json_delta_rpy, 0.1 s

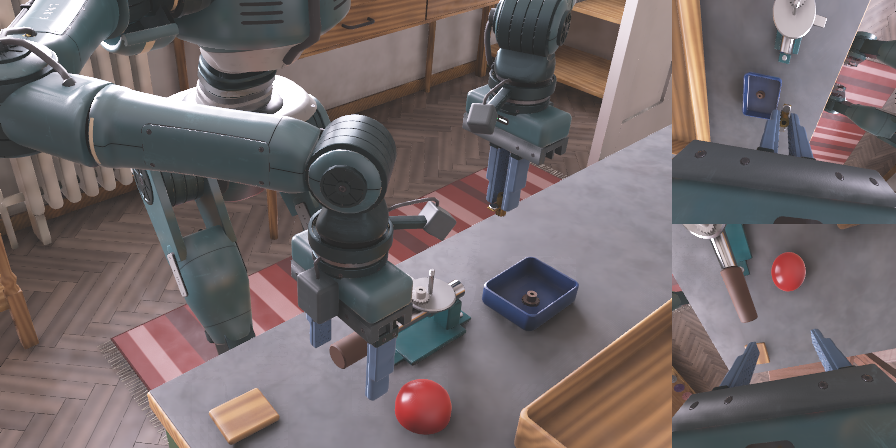R 537 -244 111, 0 0 -100, 100 0 0, 73. L 468 47 144, 0 0 -100, -100 0 0, 13. Base. Camera 896 -541 586, -65 51 -57, 62 79 0

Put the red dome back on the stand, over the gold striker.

{"right": {"position": {"x": 6.2, "y": -17.4, "z": -4.9}}, "left": {"position": {"x": 2.9, "y": -23.7, "z": -0.8}, "grip": 0.00}}
